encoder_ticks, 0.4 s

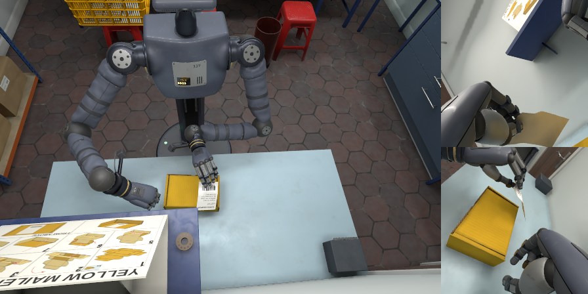R joints 42 42 -31 101 81 -86 -36, 513 -192 141, 0 0 -100, 29 96 0, 10, tips 15 29 124, 15 64 125, 6 44 74, -10 40 66, -22 39 60. L joints 32 16 -81 114 -67 -94 68, 491 17 164, 87 25 -44, -47 7 -88, 0, tips 15 -43 124, 20 -55 126, 4 -52 125, -12 -47 121, -28 -50 109. Torso joints 689. Base. Camera 799 -30 1071, -44 12 -89, 15 99 6
2528,2530,1698,3201,2969,1075,1644,10,15,29,124,15,64,125,6,44,74,-10,40,66,-22,39,60,2415,2231,1123,3341,1291,977,2820,0,15,-43,124,20,-55,126,4,-52,125,-12,-47,121,-28,-50,109,689,0,0,2048

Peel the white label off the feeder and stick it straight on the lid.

2528,2529,1698,3201,2970,1075,1645,10,15,29,124,15,64,125,6,44,74,-10,40,66,-21,39,60,2396,2097,1079,3262,1243,932,2789,0,15,-51,121,20,-48,123,4,-48,123,-12,-47,121,-28,-50,109,689,0,0,2048
